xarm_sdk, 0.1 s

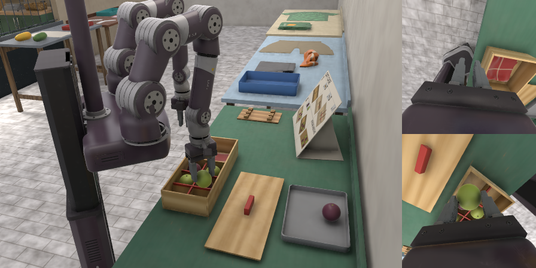R 246 -101 138, 3 -1 -100, -99 -13 -3, 55. L 300 311 140, -1 0 -100, 80 -60 0, 22. Base. Camera -51 -1064 809, 26 85 -46, 95 -32 -4
right.set_servo_cartesian([245.7, -101.1, 138.2, -178.5, -0.5, -82.6])
right.set_gripper_position(495)
left.set_servo_cartesian([299.6, 310.6, 139.7, -179.8, 0.2, 52.9])
left.set_gripper_position(196)
base.move(0.0, 0.0, 0.0)

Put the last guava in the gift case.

right.set_servo_cartesian([237.8, -94.9, 138.7, -179.3, -0.2, -82.0])
right.set_gripper_position(480)
left.set_servo_cartesian([299.7, 310.2, 139.7, -179.8, 0.2, 52.9])
base.move(0.0, -0.1, 0.0)
